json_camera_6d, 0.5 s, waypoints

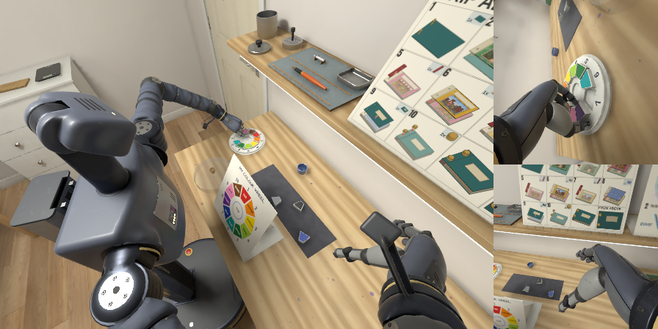R 209 126 373, -11 10 99, 94 -32 14, 96, tips 15 -12 123, 21 106 124, 4 106 125, -13 107 122, -28 104 102. L -39 -182 1283, 45 26 85, -67 -54 52, 21, tips 15 -21 124, 16 -69 125, 7 -45 63, -10 -43 56, -22 -41 51. Camera 915, -10 -62 -78
{"right": {"position": [0.209, 0.126, 0.373], "rotation": [-0.335, -0.941, 0.055, 0.935, -0.325, 0.140], "gripper": 0.096, "thumb": [0.015, -0.012, 0.123], "index": [0.021, 0.106, 0.124], "middle": [0.004, 0.106, 0.125], "ring": [-0.013, 0.107, 0.122], "little": [-0.028, 0.104, 0.102]}, "left": {"position": [-0.039, -0.182, 1.283], "rotation": [-0.596, 0.801, 0.066, -0.666, -0.538, 0.517], "gripper": 0.021, "thumb": [0.015, -0.021, 0.124], "index": [0.016, -0.069, 0.125], "middle": [0.007, -0.045, 0.063], "ring": [-0.010, -0.043, 0.056], "little": [-0.022, -0.041, 0.051]}}

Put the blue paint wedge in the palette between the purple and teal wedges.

{"right": {"position": [0.209, 0.126, 0.373], "rotation": [-0.335, -0.941, 0.055, 0.935, -0.325, 0.140], "gripper": 0.096, "thumb": [0.015, -0.012, 0.123], "index": [0.021, 0.106, 0.124], "middle": [0.004, 0.106, 0.125], "ring": [-0.013, 0.107, 0.122], "little": [-0.028, 0.104, 0.102]}, "left": {"position": [-0.037, -0.188, 1.271], "rotation": [-0.598, 0.799, 0.063, -0.663, -0.537, 0.522], "gripper": 0.030, "thumb": [0.015, -0.015, 0.124], "index": [0.016, -0.077, 0.125], "middle": [0.007, -0.044, 0.071], "ring": [-0.010, -0.041, 0.061], "little": [-0.021, -0.040, 0.056]}}
